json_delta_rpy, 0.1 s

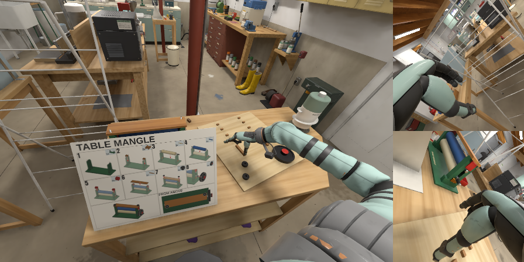R 402 -446 98, 19 7 -98, 84 50 20, 60, tips 13 -11 103, 13 87 104, 5 36 63. L 496 397 362, 39 0 -92, -92 0 -39, 46, tips 12 -10 105, 17 -69 106, 3 -69 105. Base. Head -31 37. Camera 138 -46 601, 59 -42 -69, -52 -85 7

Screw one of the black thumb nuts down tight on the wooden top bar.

{"right": {"position": {"x": -14.3, "y": -7.6, "z": -2.6}, "rotation": {"roll": -1.0, "pitch": 2.5, "yaw": 0.6}}}
